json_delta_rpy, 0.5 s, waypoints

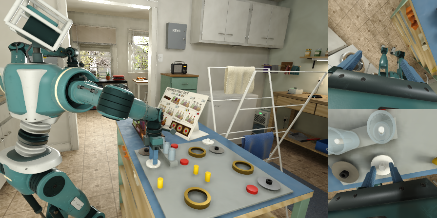R 214 -473 35, 0 0 -100, -65 -76 0, 37. L 352 221 288, 0 0 -100, 0 -100 0, 110. Base. Camera -434 -868 469, 85 46 -25, 48 -88 3

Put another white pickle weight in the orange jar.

{"right": {"position": {"x": 0.1, "y": -0.2, "z": -0.1}, "grip": 0.00}, "left": {"position": {"x": 0.0, "y": 0.0, "z": 0.1}}, "base": {"forward": 0.0, "left": -0.1, "turn_left": 0.0}}
